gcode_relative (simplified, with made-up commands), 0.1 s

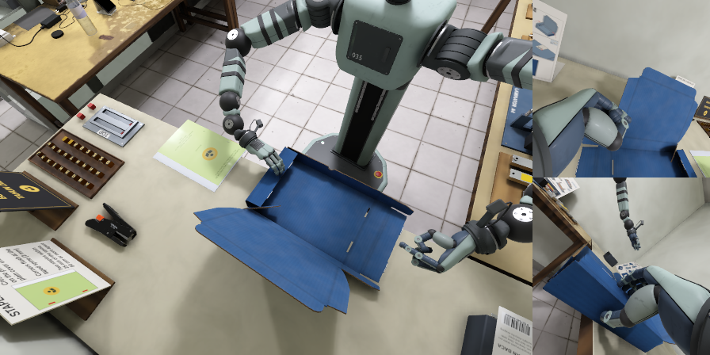R 504 -69 845, 6 60 -80, 9 79 60, 50, tips 13 8 105, 17 69 105, 3 72 105, -10 72 102. L 579 336 1040, 24 -92 -31, -92 -32 23, 0, tips 18 -37 68, 15 -40 105, 5 -36 63, -9 -34 56. Base. Camera 847 232 1606, -34 -35 -87, -63 77 -6

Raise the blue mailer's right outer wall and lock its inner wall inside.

T1 G91 G1 X0.0 Y0.0 Z0.0 A0.0 B0.0 C0.0 S48.7
T2 G91 G1 X13.3 Y5.8 Z-0.2 A-1.6 B2.1 C1.6 S0.0
